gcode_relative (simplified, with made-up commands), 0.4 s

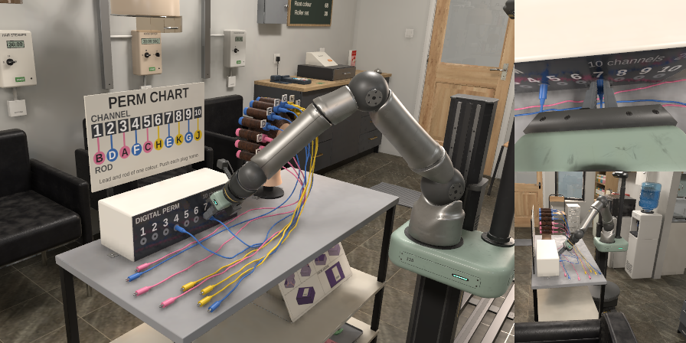R 441 -523 863, 0 -70 -71, -100 0 0, 12. Base. Camera 1343 374 1429, -74 -59 -32, -64 77 4

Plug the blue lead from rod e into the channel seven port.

G91 G1 X-0.3 Y2.9 Z-0.1 A-0.2 B0.0 C0.0 S0.0
M100 (base) 0.1 -0.1 0.0
